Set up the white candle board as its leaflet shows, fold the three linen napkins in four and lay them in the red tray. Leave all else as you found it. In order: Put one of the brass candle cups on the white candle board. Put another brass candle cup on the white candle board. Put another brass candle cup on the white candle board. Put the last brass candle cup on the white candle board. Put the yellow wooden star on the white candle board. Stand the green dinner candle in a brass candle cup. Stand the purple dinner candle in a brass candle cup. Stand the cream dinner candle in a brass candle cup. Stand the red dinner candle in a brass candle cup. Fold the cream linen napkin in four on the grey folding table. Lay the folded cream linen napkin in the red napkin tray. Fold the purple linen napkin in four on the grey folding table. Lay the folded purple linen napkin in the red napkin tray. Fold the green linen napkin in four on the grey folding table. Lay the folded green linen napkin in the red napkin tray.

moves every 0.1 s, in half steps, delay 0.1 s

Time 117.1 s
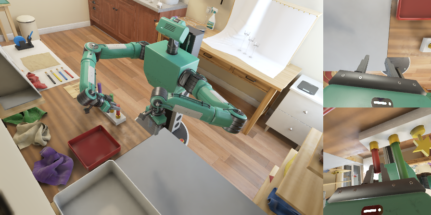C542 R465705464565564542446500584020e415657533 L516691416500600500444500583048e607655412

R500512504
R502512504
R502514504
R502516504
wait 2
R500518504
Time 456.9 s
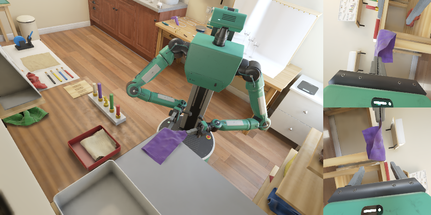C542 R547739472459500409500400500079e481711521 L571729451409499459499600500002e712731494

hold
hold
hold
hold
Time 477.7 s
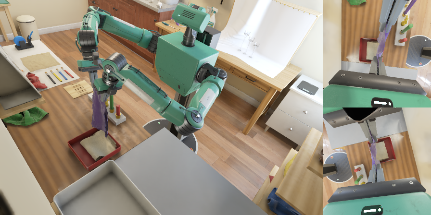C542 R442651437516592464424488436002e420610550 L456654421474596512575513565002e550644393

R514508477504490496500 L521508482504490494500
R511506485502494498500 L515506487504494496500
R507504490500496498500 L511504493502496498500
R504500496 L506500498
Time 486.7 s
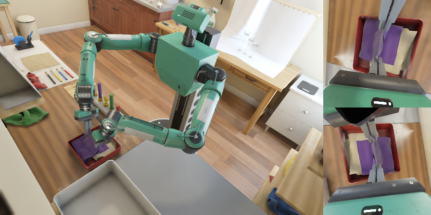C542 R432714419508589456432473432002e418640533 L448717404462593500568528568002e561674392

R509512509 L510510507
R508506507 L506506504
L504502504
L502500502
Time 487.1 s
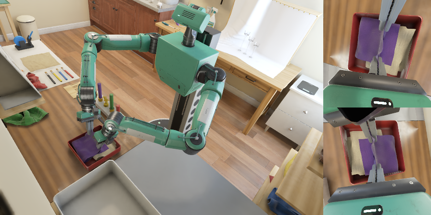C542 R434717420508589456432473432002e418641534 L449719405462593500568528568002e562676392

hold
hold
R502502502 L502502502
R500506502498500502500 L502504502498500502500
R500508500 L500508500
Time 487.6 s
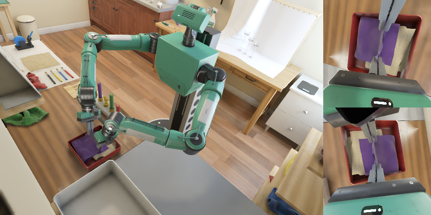C542 R434718420508589456432473432002e418642534 L449720405462593500568528568002e562677392

R500508500498500502500 L500508500498500502500
R502506500e502502494 L500506500
R502504502 L502504500
hold
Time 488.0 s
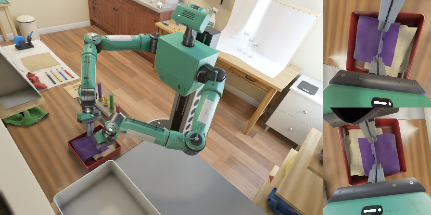C542 R434720420507589455432471433002e418642534 L449722405461592499568529567002e563678392

hold
hold
R502498502500500500516 L502498502500500500516
hold
hold
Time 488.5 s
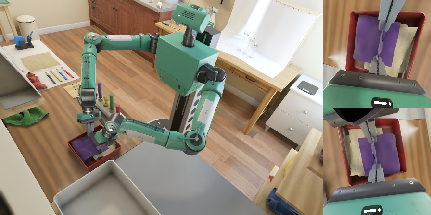C542 R434720420507589455432471433008e418642534 L449722405461592499568529567002e563678392

hold
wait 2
R504492504 L504492504
R507484509 L508484507
R511476513 L511476511
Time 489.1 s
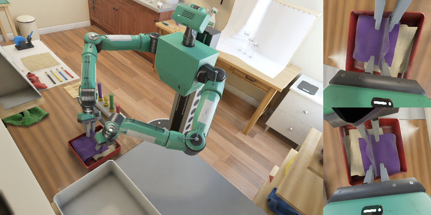C542 R434720420507589455432471433018e418642534 L450722406461592499568529567018e563678392

R515470515 L513470515e507484492
R517466515 L513466515
R515464513 L515464513
R511462511502500498500 L513462513502500498500
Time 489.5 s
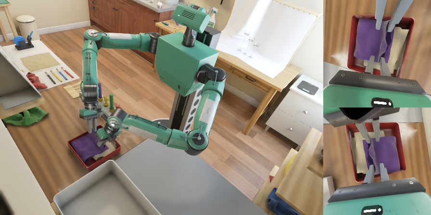C542 R437714423507589455432471433018e417638537 L452716408461592499568529567018e565675390

R511462511e502476502 L509460511
R509462509e502478502 L507460509
R506458506502500498500 L506460506502500498500
R504460504 L504460504
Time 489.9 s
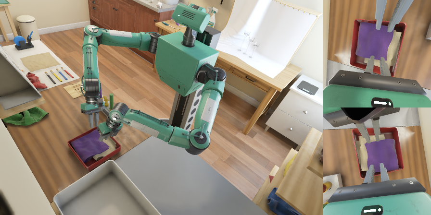C542 R438706425508589456432472432018e417633539 L454708410462592499568528568018e565671389

R502460502 L502460502
R502460502 L502460502502500498500
R502458502502500498500 L502458504
R502460502e504482498 L502458504
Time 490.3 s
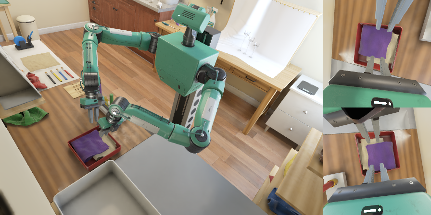C542 R439697425509590456431474432018e417630540 L455700410463593501568526568018e564667389

R502460502 L502460502500500498500
R502464502 L502464500
R502470502500500498500 L502470502
R502478502 L502476502502500500500
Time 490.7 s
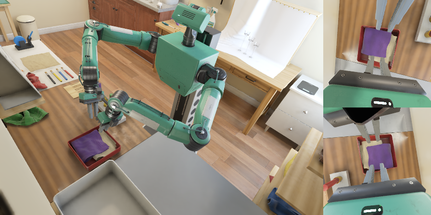C542 R439689426509590457431475432018e418626540 L455691411464593501569525568018e562663388

R502486502 L502484502
R502492500 L502492500
hold
hold
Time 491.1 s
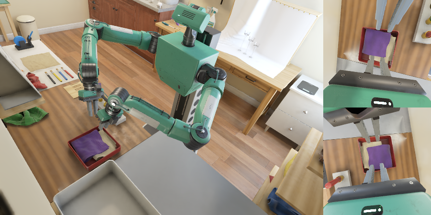C542 R439686426510590458431476432018e418625541 L455688411464593502569525568018e562662388

hold
R495498508502500502500 L508498499504496500500
R489500511504498504503 L516496495510490499504
R483500517506496506500 L527494492518484499500
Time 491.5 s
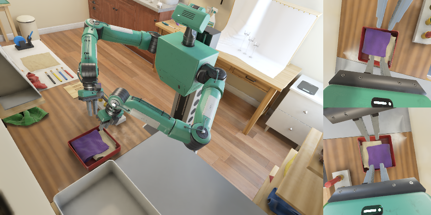C542 R438686427509591459432476431021e418625541 L456688410465594504566522572022e563662388

R476502520507494509500 L531492488522480500500
R472502522507494509500e500496506 L535492489524478498500
R472502524507494509503e502490502 L537492487526476498505
R472500524507494511500e500496504 L537492487526476498500
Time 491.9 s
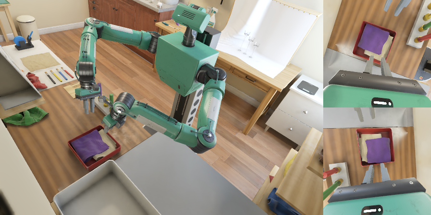C542 R432687431506593464436476427024e417624543 L463687408465592514555509583027e569664386

R470500524507494511500e500496504 L537490487526476500503
R470502524507494509500e500498504 L535490487526476500500
R470500524507496511503 L535490487524476498503e536508495
R470500524507494511500 L535492487524478498500e538506495
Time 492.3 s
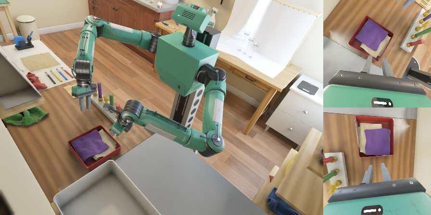C542 R426687436501595469441476423027e417622545 L470685404461589525539491592033e578667385

R472500524509494509500 L537492487526478498503
R470502524509494509500 L535490485526476498500
R470502524507494511504 L535492485526476498500
R470502524507494511500 L533492484526476500500
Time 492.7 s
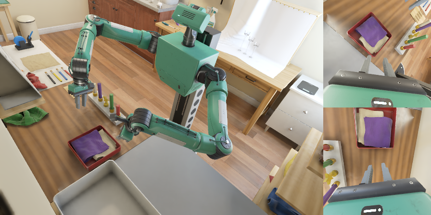C542 R419688441495597475446477419031e417621547 L478683400458584535521472594036e588669384

R470500524507494511500 L533494484526476500505
R470500524507494511500 L531494484526476498500
R470502524507494509503 L527498486526478496500
R470502524507496509500e502492502 L521498488525478494500
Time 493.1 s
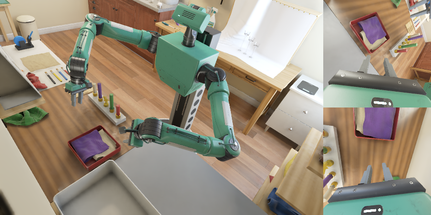C542 R412688445489597480452477415034e416621549 L485682397452576543504453588041e598672384

R470502524507496511500 L519498491525478492500
R470500524507494511500 L519496491527478494500
R470502524509494509504 L517498491527478494504
R468502522509494509500 L517498491527478492500
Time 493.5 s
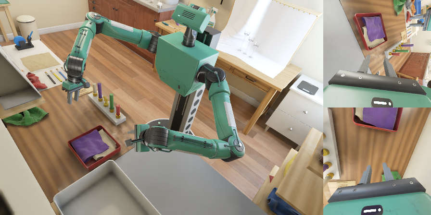C542 R405689450482597486457479412038e416619551 L489682394448570549487437576041e604673384

R468504520507494511500 L517500491525478492504
R468504522507494511500 L517500489525476494500
R468504522507494511503 L517498489527476494500
R468506520507494509500 L517500489527478494500e526500504
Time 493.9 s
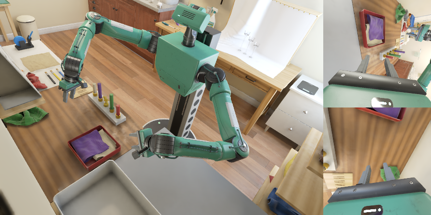C542 R398690455476597491463482409041e416619552 L492682391442563552470424558046e610674385

R469508518506496506500 L517500489525478494503
R469508516506496506500e500500496 L517500489525478494500
R469508516506496506500 L517500489527478494500
R469508514504496506500 L515500487527478494500
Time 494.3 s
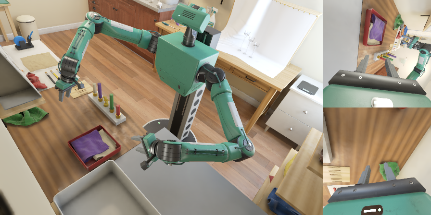C542 R391692458471596495467485407041e416619553 L496683388436555554458417536049e617674387

R467512516504496506503 L515502487527478492503
R467512514504496506500 L515502487527478492500
R469512514506498506500 L515502487525478494500
R469510512506498506500 L515502487525478494500
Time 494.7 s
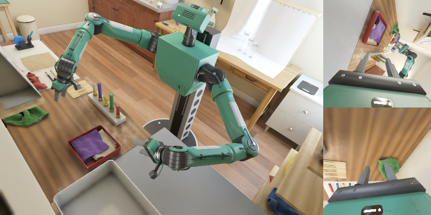C542 R383695461467594497471487405044e415621553 L499684385430548553449415510052e623675388

R469510512504496506500 L517502487527478494503
R469512512504496506500 L517502487527480492500
R467512512504496506503e501506488 L517504487527482490500
R467514512504496506500 L517504485529484490500
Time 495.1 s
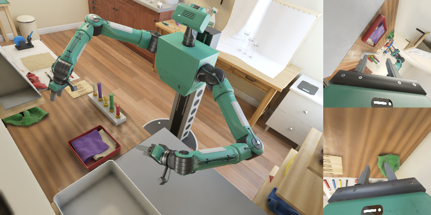C542 R376698463463593500474489404044e415623553 L503684381425542551444419485055e629674390

R469512512506496506500 L517504487531488488500
R469512512506496506500 L519504487531490488500
R469512512504496506500 L519506487531488488500
R467512512504498506500 L517506485531488488500
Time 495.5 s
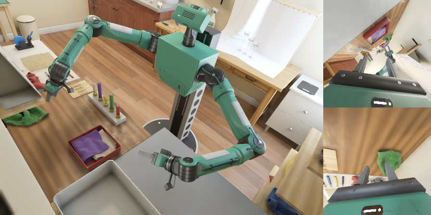C542 R369701465459591502477492403047e415624552 L506686378423537553440430461055e632674391

R469510512504496506503 L517506487529490488500
R469512512504496506500 L517506487531490488500
R469512512506496506504 L517506485531488486500e504496500
R467512512506496506500 L517506485531488486500e504494500
